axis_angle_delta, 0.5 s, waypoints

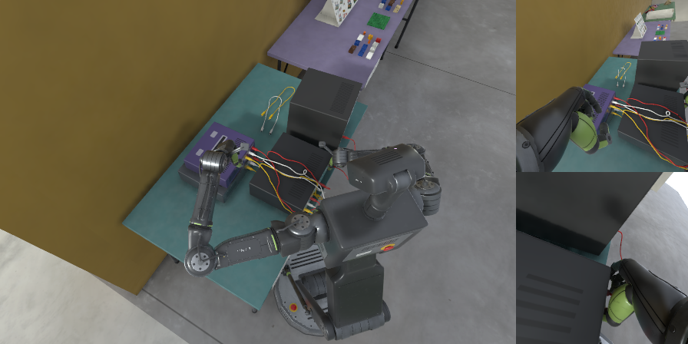R 449 -135 53, 3 23 -97, 56 -81 -17, 12, tips 14 28 106, 18 65 108, 6 45 66, -10 42 57, -22 40 52. L 381 337 418, -1 -42 -91, -100 1 0, 11, tips 18 -29 106, 17 -65 107, 6 -43 74, -10 -40 66, -21 -39 60. Base. Camera -252 436 1391, 49 -13 -86, -26 -96 0

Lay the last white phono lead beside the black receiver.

right position: -1.0 -4.2 19.1; rotation: -0.11 -0.06 0.99 9.5; gripper: 1.1; thumb: 0.3 0.1 0.0; index: -0.1 0.0 0.1; middle: 0.0 -0.1 0.9; ring: 0.0 -0.2 0.8; little: 0.0 -0.1 0.7
left position: 0.0 0.0 0.0; rotation: 0.76 -0.65 0.05 0.1; gripper: 1.1; thumb: 0.0 0.0 0.0; index: 0.0 0.0 0.0; middle: 0.0 0.0 0.0; ring: 0.0 0.0 -0.1; little: 0.0 0.0 0.0
base: 0.0 0.0 0.0
